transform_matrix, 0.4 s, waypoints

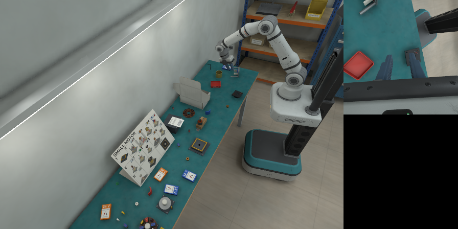R 503 -173 203, -41 -5 -91, -83 42 36, 32. Base. Camera 430 1307 1273, 28 -61 -74, -95 -30 -11
matrix: -0.368 -0.832 -0.415 0.503 -0.905 0.423 -0.046 -0.173 0.213 0.359 -0.909 0.203; gripper: 0.032
base: 0.000 0.000 0.000

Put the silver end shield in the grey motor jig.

matrix: -0.645 -0.509 -0.570 0.508 -0.581 0.811 -0.067 -0.270 0.497 0.288 -0.819 0.166
